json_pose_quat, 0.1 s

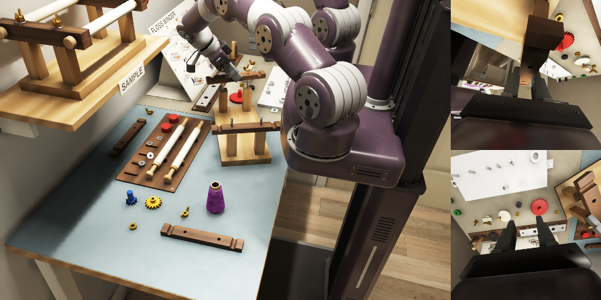R 311 -419 200, -1 0 -100, 0 100 0, 43. L 339 -247 158, -56 -32 -77, 49 -87 0, 27. Base. Camera 101 801 700, 19 -76 -63, -97 -26 1
{"right": {"position": [0.311, -0.419, 0.200], "rotation": [0.003, -0.002, -1.000, 0.002], "gripper": 0.043}, "left": {"position": [0.339, -0.247, 0.158], "rotation": [0.089, 0.909, 0.240, -0.330], "gripper": 0.027}, "base": [0.000, 0.000, 0.000]}

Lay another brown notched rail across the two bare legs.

{"right": {"position": [0.312, -0.419, 0.199]}, "left": {"position": [0.339, -0.247, 0.150], "rotation": [0.088, 0.908, 0.240, -0.333], "gripper": 0.017}}
